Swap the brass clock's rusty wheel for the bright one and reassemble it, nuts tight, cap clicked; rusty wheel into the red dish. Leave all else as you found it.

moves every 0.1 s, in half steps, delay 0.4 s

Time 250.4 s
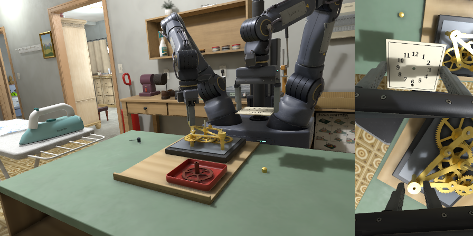C513 R508559473500600500521500402034e498462540 L557543432500600500415500553099e623458464

R502498502500432500500
R500498502500472500500
hold
R502498500500500500466
hold
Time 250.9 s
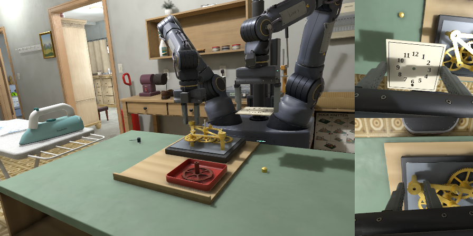C513 R508559473500600500591500460034e494464541 L557543432500600500415500553099e623458464

hold
hold
hold
hold
R500500502500508500500
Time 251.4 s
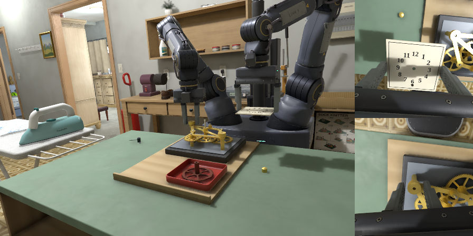C513 R508559473500600500594500465034e494465541 L557543432500600500415500553099e623458464

R500500502500544500500
R500500502500584500500
R500500502500606500500
R500500502500614500500
R500500502500612500500
